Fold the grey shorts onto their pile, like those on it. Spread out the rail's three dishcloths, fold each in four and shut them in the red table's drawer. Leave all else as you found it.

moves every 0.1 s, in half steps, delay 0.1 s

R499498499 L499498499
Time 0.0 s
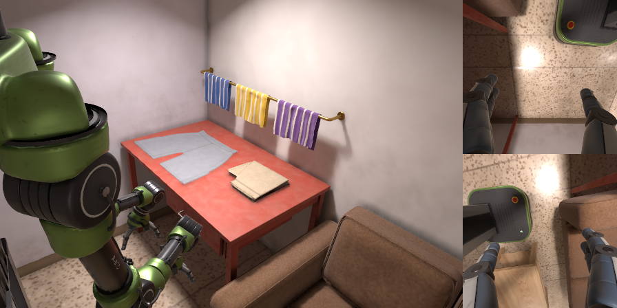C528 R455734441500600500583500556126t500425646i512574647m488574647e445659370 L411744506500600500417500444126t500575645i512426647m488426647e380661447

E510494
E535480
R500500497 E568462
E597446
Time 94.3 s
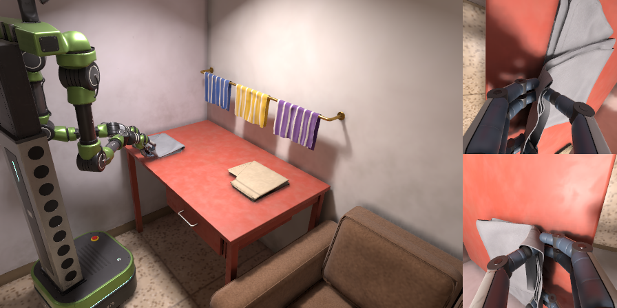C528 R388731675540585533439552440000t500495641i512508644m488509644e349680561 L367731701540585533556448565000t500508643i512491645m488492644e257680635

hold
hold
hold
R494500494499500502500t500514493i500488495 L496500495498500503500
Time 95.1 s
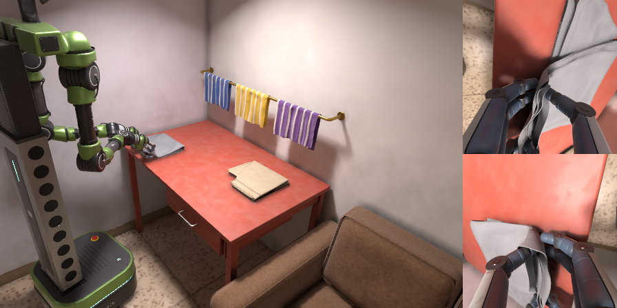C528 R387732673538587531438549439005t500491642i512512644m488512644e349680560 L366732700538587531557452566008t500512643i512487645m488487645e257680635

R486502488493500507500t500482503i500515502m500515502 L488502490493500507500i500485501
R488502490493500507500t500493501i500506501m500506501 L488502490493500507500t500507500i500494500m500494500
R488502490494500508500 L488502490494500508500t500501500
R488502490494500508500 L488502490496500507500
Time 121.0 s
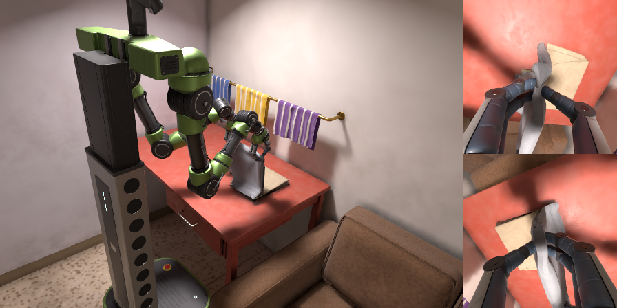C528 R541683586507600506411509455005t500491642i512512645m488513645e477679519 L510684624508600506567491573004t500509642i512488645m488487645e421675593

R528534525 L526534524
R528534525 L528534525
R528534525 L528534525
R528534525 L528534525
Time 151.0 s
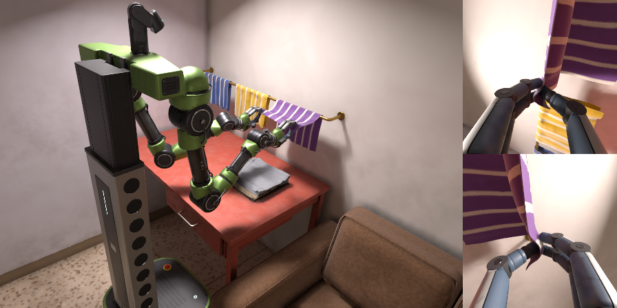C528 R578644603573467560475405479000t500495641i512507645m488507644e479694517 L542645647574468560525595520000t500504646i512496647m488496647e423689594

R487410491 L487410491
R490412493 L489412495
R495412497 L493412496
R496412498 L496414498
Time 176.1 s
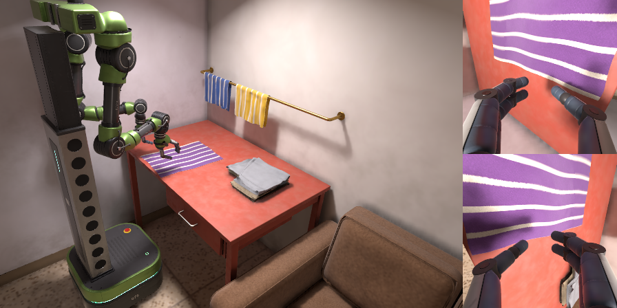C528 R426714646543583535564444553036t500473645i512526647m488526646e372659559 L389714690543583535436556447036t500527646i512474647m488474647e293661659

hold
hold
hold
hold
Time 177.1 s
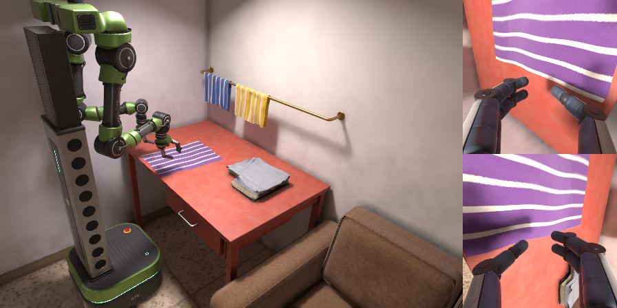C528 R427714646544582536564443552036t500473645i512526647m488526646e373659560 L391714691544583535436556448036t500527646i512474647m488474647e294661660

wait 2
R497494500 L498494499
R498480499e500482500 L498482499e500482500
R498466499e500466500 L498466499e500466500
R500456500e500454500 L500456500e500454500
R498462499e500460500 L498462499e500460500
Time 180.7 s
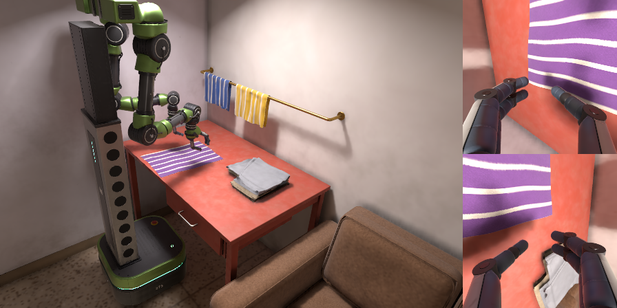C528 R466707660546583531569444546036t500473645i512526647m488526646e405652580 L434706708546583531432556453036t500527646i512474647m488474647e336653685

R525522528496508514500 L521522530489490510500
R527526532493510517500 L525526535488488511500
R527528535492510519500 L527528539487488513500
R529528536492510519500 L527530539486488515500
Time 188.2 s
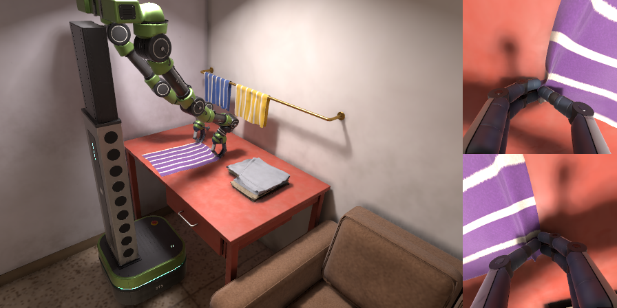C528 R488736687500600500593500536000t500494645i512505647m488505647e454638638 L454737736500600500439500421000t500506641i512493644m488492644e398639713

Rt500505500m500495499
Rt500506497i500493497m500494497
Rt500516492i500485493m500486494
Rt500523485i500479488m500480489
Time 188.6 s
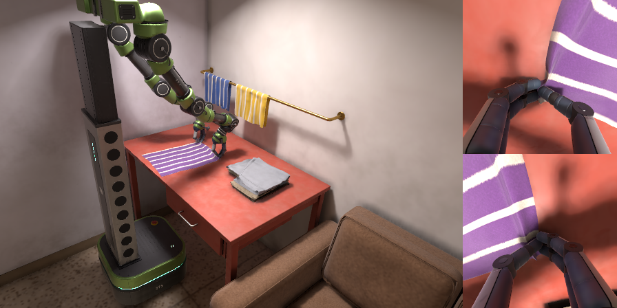C528 R488736687500600500593500536000t500496646i512503648m488504647e454638638 L454737736500600500439500421000t500506641i512493644m488492644e398639713

Rt500523485i500479488m500480489
Rt500522486i500480489
Rt500520488
hold
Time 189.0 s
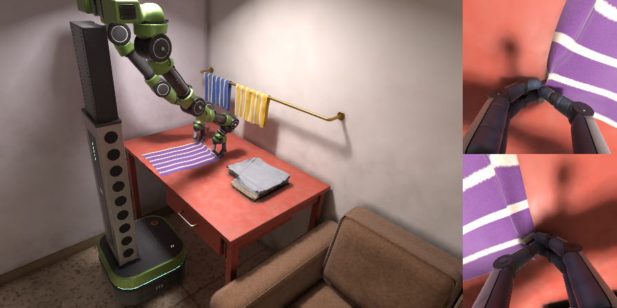C528 R489737688500600500593500536000t500499643i512500646m488500646e454638638 L454737736500600500439500421000t500506641i512493644m488492644e398639713

hold
R498492496t500516490i500486492m500487492
R496484495t500498498i500504498m500504498
R497478498t500481502i500519501m500524501
R497478498t500469502i500525501m500529501
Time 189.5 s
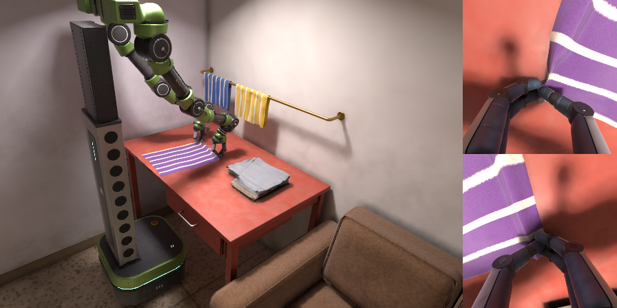C528 R488735687500600500593500536000t500498643i512503646m488503645e453639637 L454737736500600500439500421000t500506641i512493644m488492644e398639713

R498482499i500520501
R497490498i500517500
R495494497
R495496497
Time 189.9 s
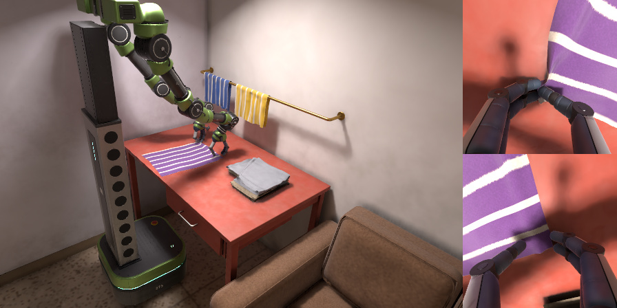C528 R488733687500600500593500536043t500469645i512527647m488530647e451640635 L454737736500600500439500421000t500506641i512493644m488492644e398639713

R493496496
R493496496
R493496496
R495496497
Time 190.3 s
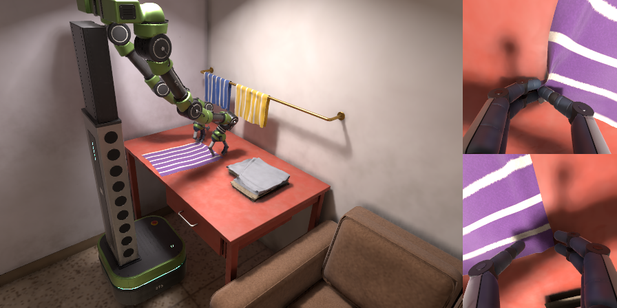C528 R487732687500600500593500536046t500468645i512531647m488531647e450641634 L454737736500600500439500421000t500506641i512493644m488492644e398639713

R495496497
R495496497
R495496497
R495496497
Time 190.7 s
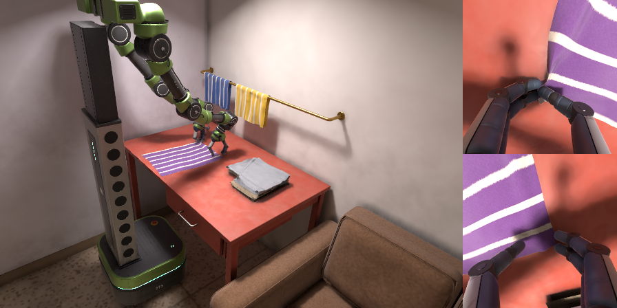C528 R487732686500600500593500536046t500468645i512531647m488531647e449642633 L454737736500600500439500421000t500506641i512493644m488492644e398639713

R495496497
hold
hold
hold
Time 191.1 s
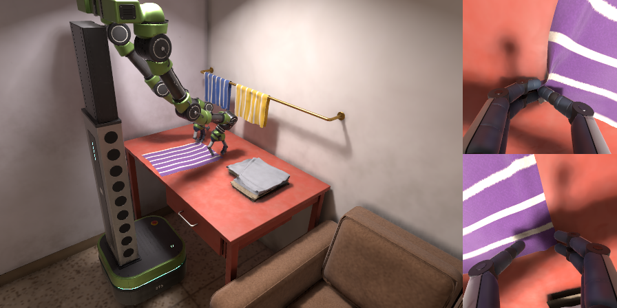C528 R486731686500600500593500536046t500468645i512531647m488531647e449643633 L454737736500600500439500421000t500506641i512493644m488492644e398639713

R500500500t500503500i500497500m500497500
R502500501501498498500t500505499i500496499m500496499
R505502503499496497500t500503500i500497500m500498500
R507504504499494497500t500505499i500495499m500495499
R508506505501494496500t500511497i500491498m500490498
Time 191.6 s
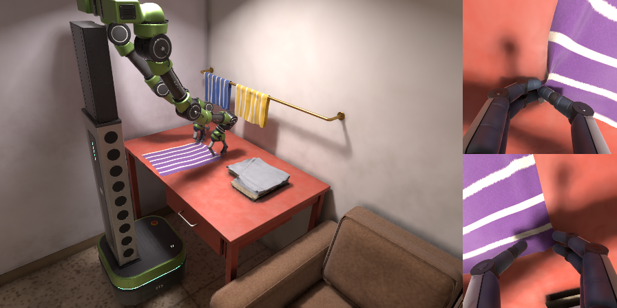C528 R487732686501600500593499537040t500471645i512528646m488528646e449642633 L454737736500600500439500421000t500506641i512493644m488492644e398639713

R508510505502494497500t500499501i500501501m500500501
R505514503502494497500
R503514502502494497500i500505501m500506501
R502514501m500503500
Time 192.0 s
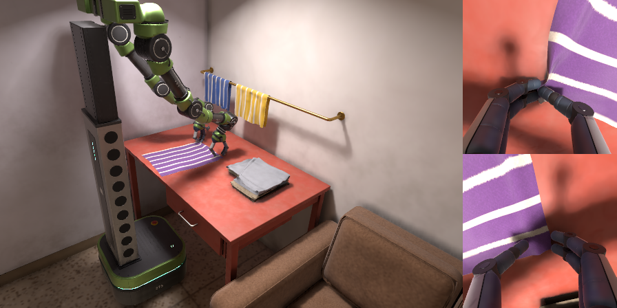C528 R489735687503600501591497541038t500472646i512527647m488527647e451640636 L454737736500600500439500421000t500506641i512493644m488492644e398639713

R500514500501496498500i500501500
R499512497
R498510496
hold
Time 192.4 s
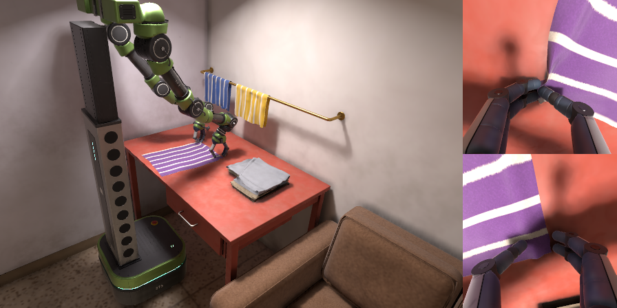C528 R489736688503600502590497542040t500471645i512528647m488528647e452639637 L454737736500600500439500421000t500506641i512493644m488492644e398639713

hold
R499508497
hold
hold
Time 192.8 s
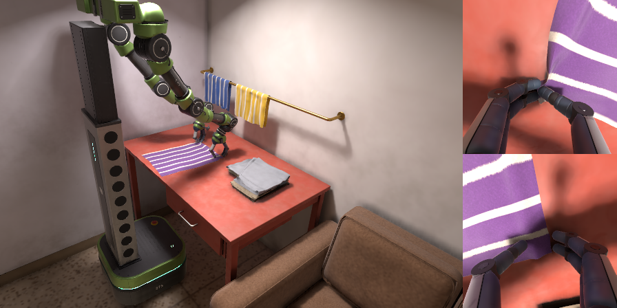C528 R489736688503600501590497542040t500471645i512528647m488528647e452639638 L454737736500600500439500421000t500506641i512493644m488492644e398639713

R498508496
R495508497t500504499i500496499m500496499
R493508496t500503500i500496500m500497500
R492506495t500504499i500496499m500496499
R493506496502500497500t500511498i500491498m500491498
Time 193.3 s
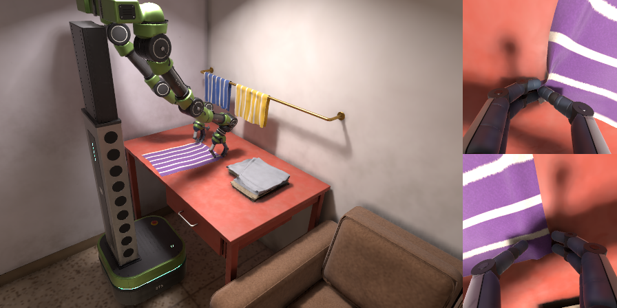C528 R488736687502600501590497542035t500473644i512526646m488526646e452639637 L454737736500600500439500421000t500506641i512493644m488492644e398639713

R493506496t500502501i500496500m500496500
R493504496t500501502i500497501m500497501
R492504495502500497500t500500502i500498501m500498501
Rt500501502
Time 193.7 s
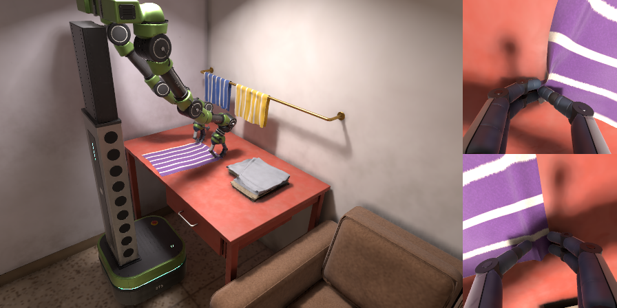C528 R488737687503600502590496542024t500480644i512520646m488521646e451640636 L454737736500600500439500421000t500506641i512493644m488492644e398639713

R492506495t500503500i500495499m500496499
R492506495501502496500t500511496i500489496m500489496
R492506495t500519491i500482493m500482493
R493504496t500518492i500484494m500484494
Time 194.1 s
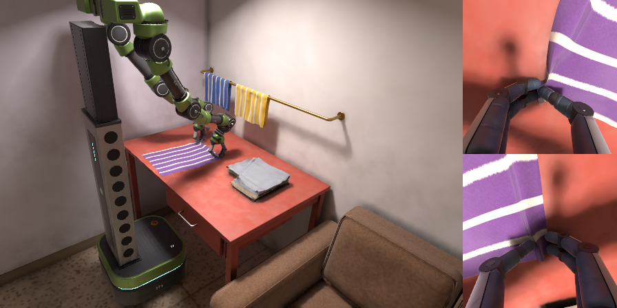C528 R486737687504600502590495542013t500485643i512515645m488516645e449642634 L454737736500600500439500421000t500506641i512493644m488492644e398639713

R493500496502500497500i500489496m500489496 Li500512495
R492498495t500509497i500491498m500491498
R490500493502500497500t500510496i500491497
Ri500490497m500490497
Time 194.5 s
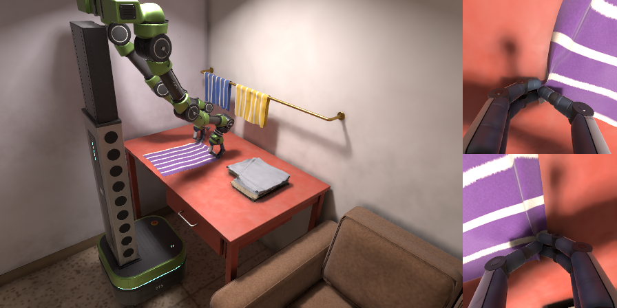C528 R486737686507600503591493542000t500495639i512506642m488506642e446644632 L454737736500600500439500421000t500506641i512493644m488492644e398639713

R493502496t500511495i500489496m500490496
R495502497t500512495m500489496
Ri500489495
Ri500488495
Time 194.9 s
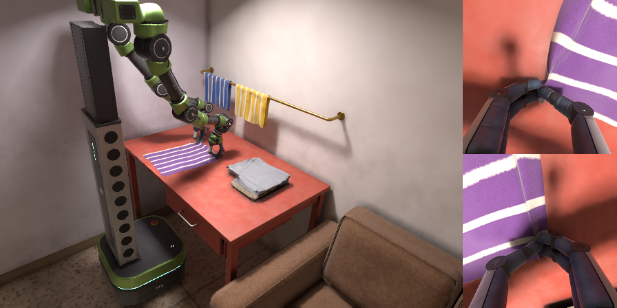C528 R485737686508600504590491542000t500495640i512506644m488506643e445645631 L454737736500600500439500421000t500506641i512493644m488492644e398639713

Rt500513494m500488495
hold
Rt500513493i500487494
Rm500487494
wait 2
R497500498500500500500 L497496498501500498500
R497494498501500498500 L497492498502500497500
R495488497504500498500 L495486497503500495500
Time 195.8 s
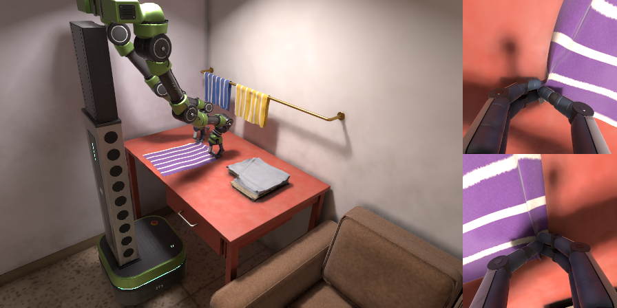C528 R485737686508600504590491542000t500496641i512506644m488506644e445645631 L454737736501600500439501421000t500506641i512493644m488492644e398639713

R496478495506500494500 L492478495507500493500
R494470494507500493500 L491470492509500489500
R494464494507500493500 L488466490510500488500
R493464496507500493500 L489464491512500486500
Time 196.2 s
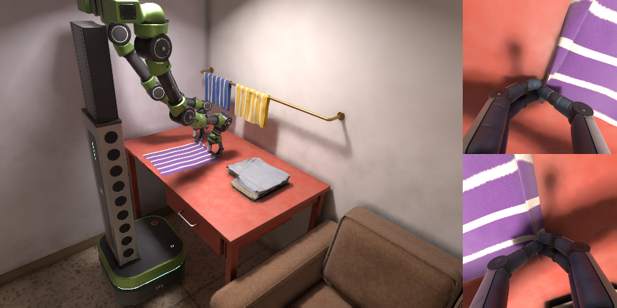C528 R484734685510599507590488542000t500496641i512506644m488506644e441647627 L453734736505600504439506421000t500506641i512493644m488493644e391644709

R495464497507500493500 L488464492512500486500
R495466497507500493500 L490468493510500488500
R496470495507500493500 L493474493509500489500
R496478495 L494480494505500492500
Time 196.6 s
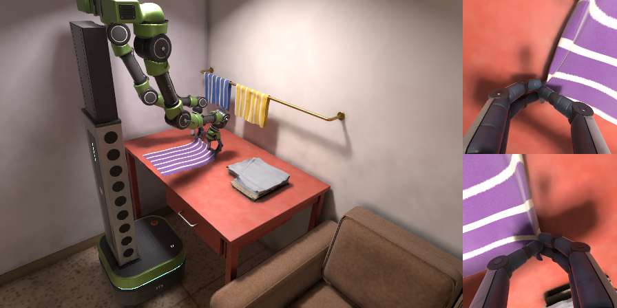C528 R483727685515598512589481541000t500496641i512506644m488506644e436650620 L451727735514598511440517422000t500505641i512493644m488493644e379650702

R497486498504500498500 L496484495504500493500
R498492499
hold
hold
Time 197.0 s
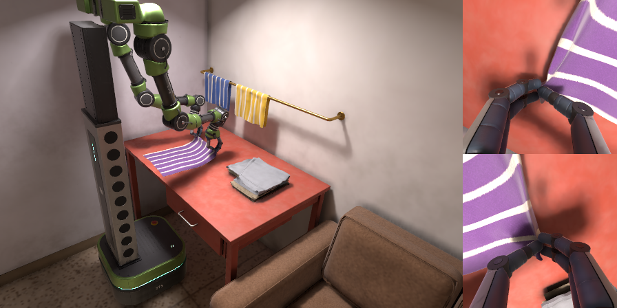C528 R483725684517598514589479540000t500496641i512506644m488506644e435651619 L451724734517598514441521422000t500505641i512493644m488493644e376651700

hold
R498494499501500498500 L497494498501500498500
R495488497502500497500 L493490496502502497500
R492480495504500493500 L490482493505502496500
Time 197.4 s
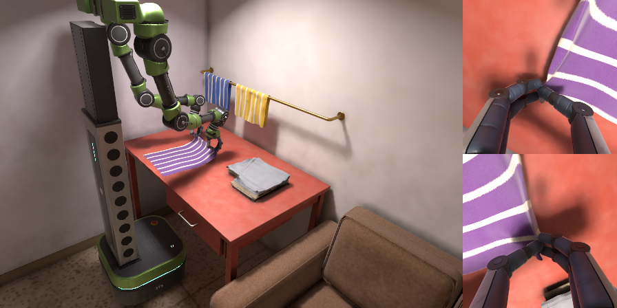C528 R483724685517598514589479540000t500496641i512506644m488506644e435651619 L451724734517598514441522422000t500505641i512493644m488493644e376651700

R488474492505500492500 L488474492506502494500
R484466492508500491500 L485464490508502491500
R481462490509500489500 L479460489509504489500
R477460487510498488500 L475458486512504489500
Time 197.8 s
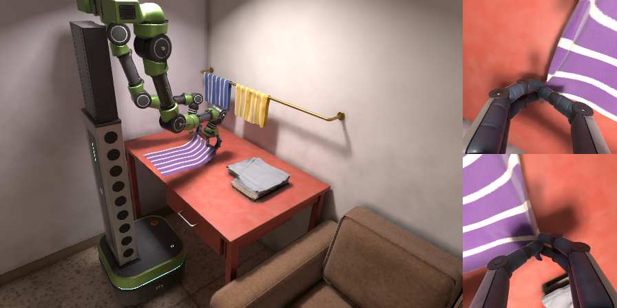C528 R482720684521596517588474539000t500496641i512506644m488506644e431652615 L449720733521596517441526424000t500505641i512494644m488493644e372652698

R477460485510498488500i500487494 L475460484512504489500
R475462484509500489500 L472462481512506489500
R473464482509500489500 L472466481511506490500
R470468483507500490500 L468468479510506492500
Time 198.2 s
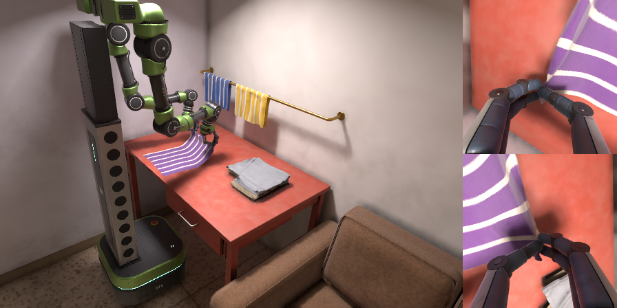C528 R477712681528593524585464538000t500496641i512506644m488506644e423654606 L445712730529593523441537428000t500505641i512494644m488493644e360654691

R470470480507500490500 L467470478509504494500
R468470479507500490500 L465472477509506494500
R465472477507500493500 L464474479509506494500
R467478478507500493500 L467478478509504494500
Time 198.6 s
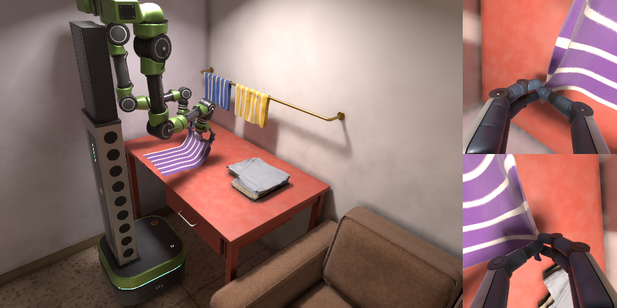C528 R473708678533590527583458537000t500496641i512506644m488506644e419655600 L440708727533590527440542432000t500505641i512494644m488493644e353655688

R470482480506500494500 L470482480506504494500
R478488486 L477488485
R485492490502500497500 L483492489504502498500
R492496495
